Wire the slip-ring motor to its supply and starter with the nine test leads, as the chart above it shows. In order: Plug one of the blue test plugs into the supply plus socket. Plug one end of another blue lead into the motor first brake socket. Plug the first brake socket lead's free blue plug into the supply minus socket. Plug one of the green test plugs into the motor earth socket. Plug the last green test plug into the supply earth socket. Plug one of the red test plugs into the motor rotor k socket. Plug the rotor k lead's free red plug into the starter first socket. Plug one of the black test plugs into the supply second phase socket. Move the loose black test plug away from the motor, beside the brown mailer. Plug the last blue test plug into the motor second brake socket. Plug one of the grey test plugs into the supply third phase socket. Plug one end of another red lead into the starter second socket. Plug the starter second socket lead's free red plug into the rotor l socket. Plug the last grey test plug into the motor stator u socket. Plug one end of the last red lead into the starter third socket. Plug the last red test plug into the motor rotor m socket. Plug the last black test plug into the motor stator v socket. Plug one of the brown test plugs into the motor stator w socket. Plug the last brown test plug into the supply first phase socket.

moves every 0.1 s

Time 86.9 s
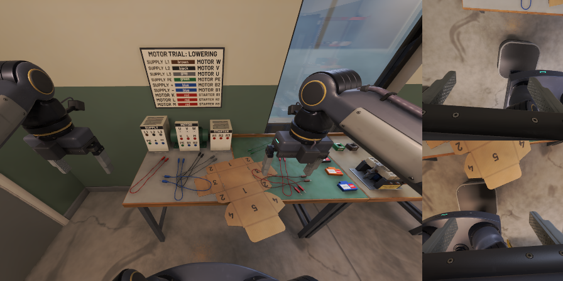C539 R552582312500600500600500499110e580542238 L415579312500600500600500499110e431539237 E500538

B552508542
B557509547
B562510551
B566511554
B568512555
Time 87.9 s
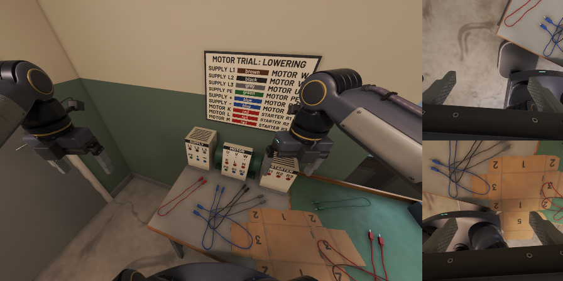C539 R552582312500600500600500499110e580542241 L415579312500600500600500499110e431539237 E500538

B539505532
B530504524
B520503516
hold
hold
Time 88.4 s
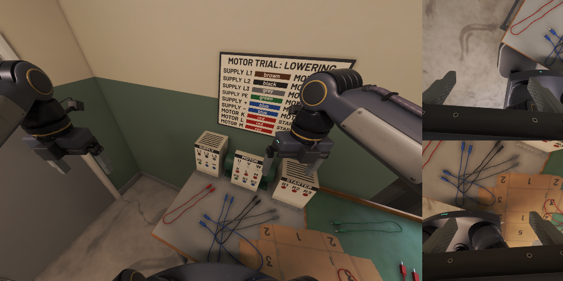C539 R552582311500600500600500499110e580542240 L415579311500600500600500499110e431539236 E500538

hold
hold
hold
hold
hold
hold
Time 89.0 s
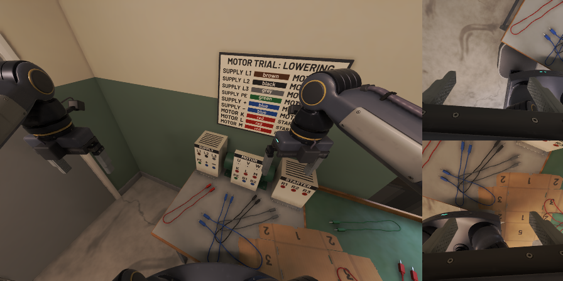C539 R552582312500600500600500499110e580542241 L415579312500600500600500499110e431539238 E500538

E493503
E470512
E438525
E410537
E397543
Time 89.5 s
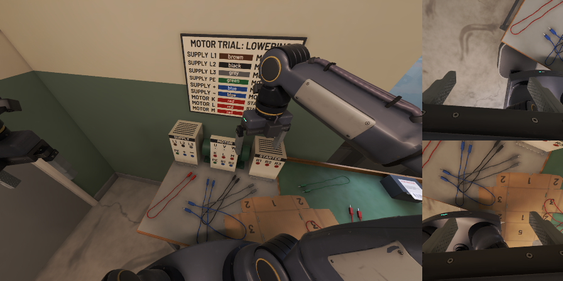C545 R529580324500600500597500524110e574540262 L396577289500600500597500524110e430537221 E486545

E404540
E431528
hold
hold
hold
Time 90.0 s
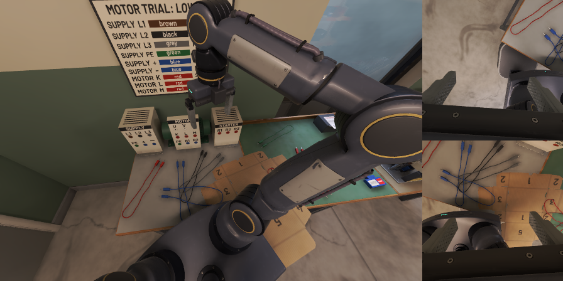C552 R499577329500600500586500551110e560537284 L383574257500600500586500551110e435534202 E469551

hold
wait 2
R505503500501500500460 L501503502501501500460
R512507500501499501460 L501508506502503501460
R522513501502498502460 L502517512504507502460
R531519502504498502500 L503524517505510503460
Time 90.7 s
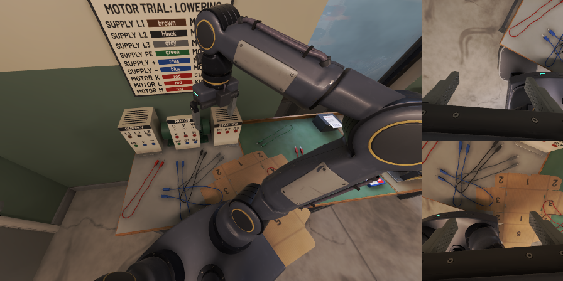C552 R504581330499600501585500553110e564538280 L383578260499600503588499547093e436534202 E469552

R539524504505497503500 L504530522507512504460
R544527504505496504460 L505535526509514504460
R546528504506496504460 L505537527509515503460
R547529504506497503460 L505538529510515503500
R545528504505497503471 L505537529510515502500
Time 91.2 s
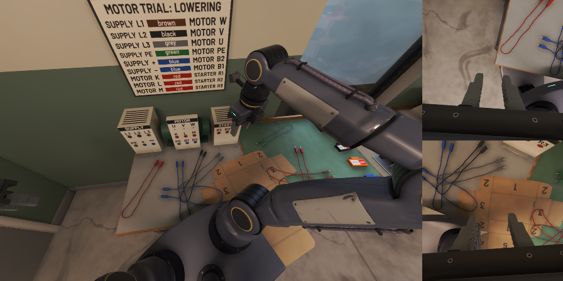C552 R527595332491599511581501558039e574544261 L385597274496598518597500523024e435534201 E469552

R545529504505496503500 L505538529510515502500
R545529504506496504500 L505538529510515502500
R545528504506497504500e514518477 L505537529510515501500
R546528504505497503500e514518481 L506537528510516500500
R545529504505496503500 L506537528510515499500
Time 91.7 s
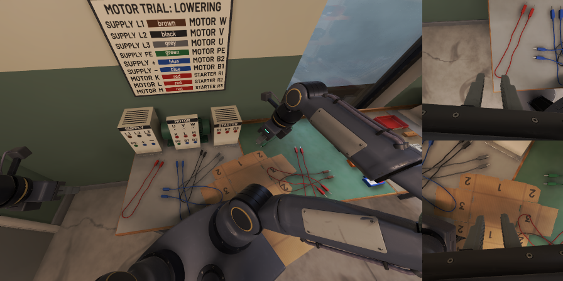C552 R551611334483597520577501563024e581553248 L388617289502593536600500495024e424535205 E469552

R546529504505496504500 L505533525509513499500
R545528504505497504500 L504527520508511499500
R546528504505497503500 L503519514505508500500
R545527504505497503500e520523496 L502510508503504500500
R546527504505497504500 L502504504502502500500
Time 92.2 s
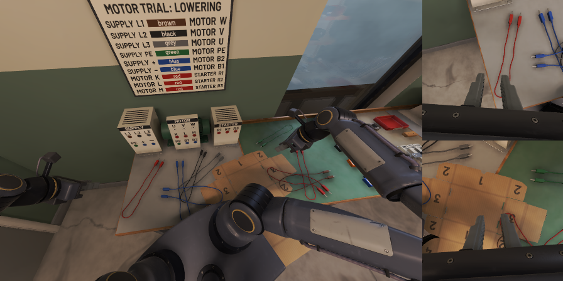C552 R575627336474593527573501569024e590564243 L391630299510589545597500478024e412538211 E469552

R545527505505497504500
R541524504504497503500
R535521503504497503500
R524514502503498502500
R515509501
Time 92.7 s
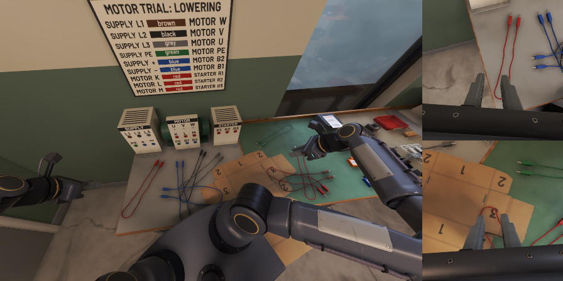C552 R595639338466588532569500573024e599578243 L391630299510588546597500477024e412538211 E469552

R506503500
R502500500500500500500
R500499500
hold
hold
hold
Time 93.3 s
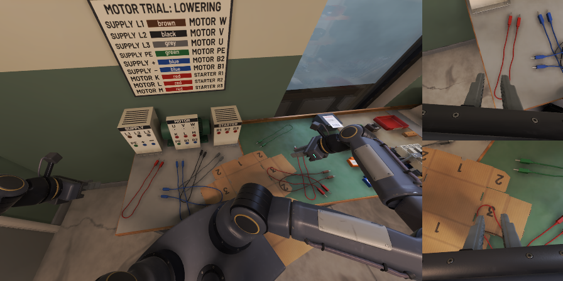C552 R596641338466588532568500573024e600579244 L391630299510588546597500477024e412538211 E469552

R499499499
hold
R499499499
hold
R499499500
hold
L500501500500499500500
L502503501500497500500
L506505502500494500500
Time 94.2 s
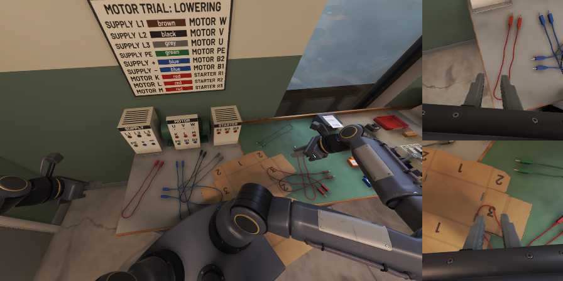C552 R596640338466588532568500573024e600579244 L391631300509588546598500480024e412538211 E469552

L511507503500490500500
L514510504500486500500
L517513506500483500500
L518514506500482500500
L518514506500481500500
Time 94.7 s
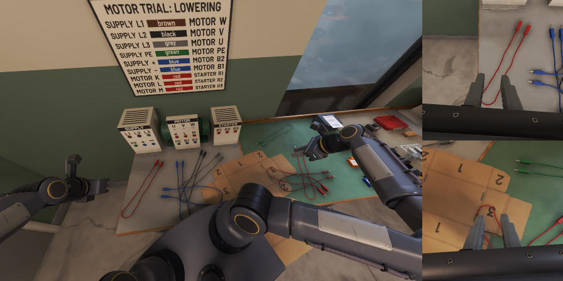C552 R596640338466588532568500573024e600579244 L400638302496588547600501508024e412538213 E469552

L518513505500482499500
L518513505500482499500e504498520
L517514505500481500500e508496526
L519513506501481500500e509496529
L519513506501481500500
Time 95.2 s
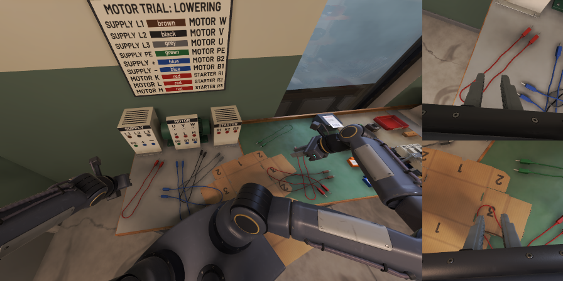C552 R596640338466588532568500573024e600579243 L410645305481588543591500540024e414537225 E469552

L518513505501481500500
L519514505500480500500
L519514505500480500500
L520514505500480500500
L519514504501481499500
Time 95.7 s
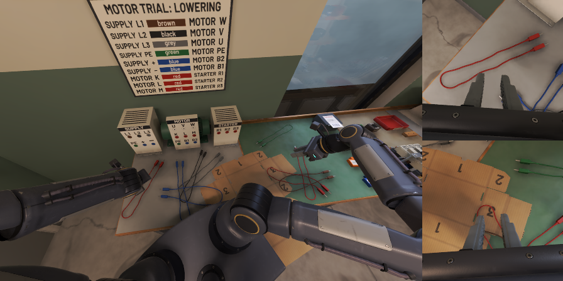C552 R596640338466588532568500573024e600579243 L420652308467588533572501570024e420538244 E469552

L519514504501481499500
L520514504500481500500
L520514504500481500500
L520514504500481499500
L519514503500481499500
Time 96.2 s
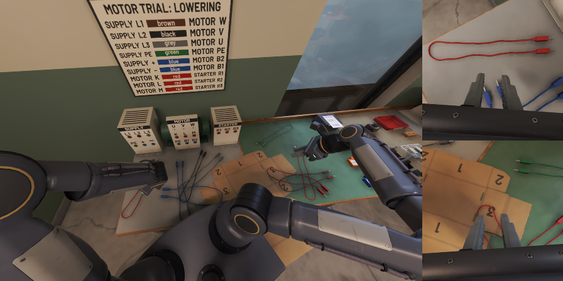C552 R596640338466588532568500573024e600579243 L431660311458588520543500590024e430542262 E469552

L520515503500481500500
L520514503500482500500
L520515504501482500500
L517518504501482500500
L511525503500485500500
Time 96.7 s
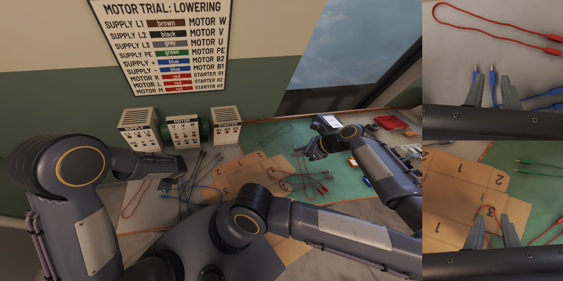C552 R596640338466588532568500573024e600579243 L441669313453588505510500599024e441550275 E469552

L504527502500490500500
L498521500500495499500
L497513499
hold
hold
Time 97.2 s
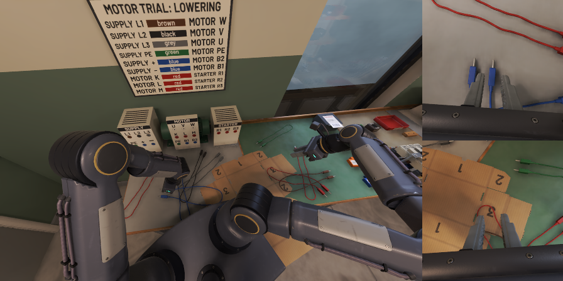C552 R596640338466588532568500573024e600579243 L441677313453588501503500600024e445557283 E469552

hold
L499500499
L499500499500500500497
L497503499
L496508499
L495516500500501500500
L495521500
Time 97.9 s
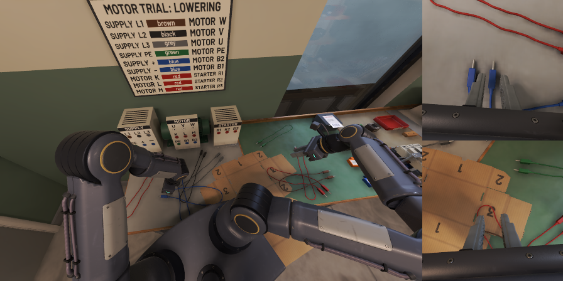C552 R596640338466588532568500573024e600579243 L440681313453588501504500600021e446559285 E469552

L496520499
L498515499
L500508500
hold
hold
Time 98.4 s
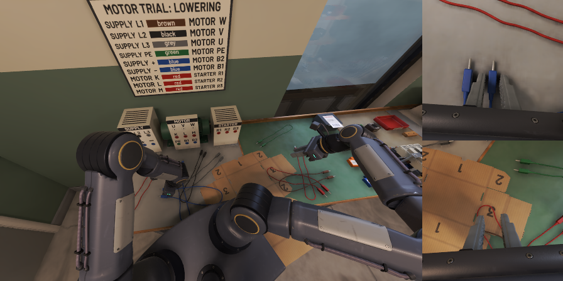C552 R596640338466588532568500573024e600579243 L439688313453588502504500600021e448564288 E469552

L500501499500500500479
hold
hold
hold
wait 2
L499500498
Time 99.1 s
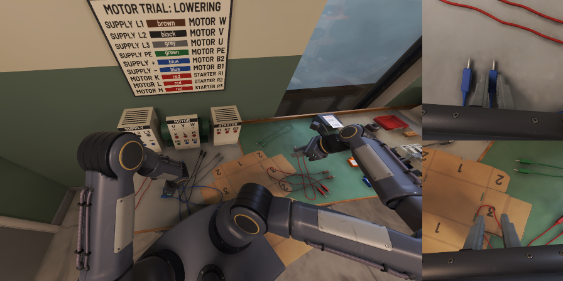C552 R596640338466588532568500573024e600579243 L439688313453588502504500600011e448564288 E469552

L500496498e495498498
L501489498
L502477499
L504465499
L501458503500504500500
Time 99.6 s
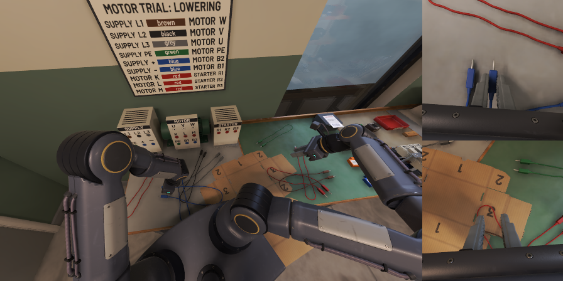C552 R596640338466588532568500573024e600579243 L440678313453588502504500600011e445557283 E469552

L496458508500510500500
L488470513500515501500
L483484517500518501500
L481494519500519501500
L481496519501519500500e482498495
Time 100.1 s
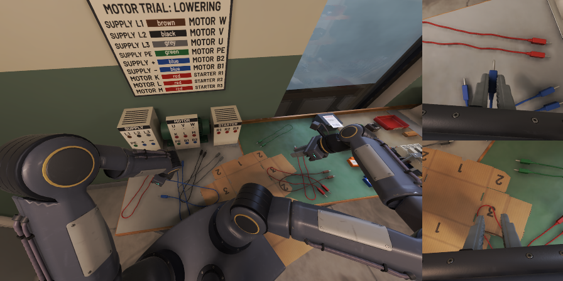C552 R596640338465588532568500573024e600579243 L434665321454588514531501595011e437550274 E469552

L480496518501520500500e481498495
L480496518501520500500e482498494
L482496518501519501500e483499494
L482496518501519501500e482500494
L482495518501520500500e482500493
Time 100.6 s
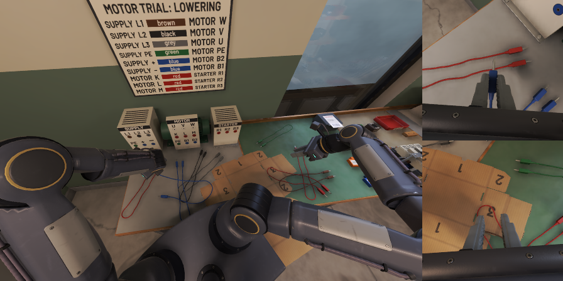C552 R596640338465588532568500573024e600579243 L425663331462587531563500578011e427549271 E469552

L482495517500519500500
L481495517500519501500
L482496517501519501500
L482496517501519500500
L482495517501520500500
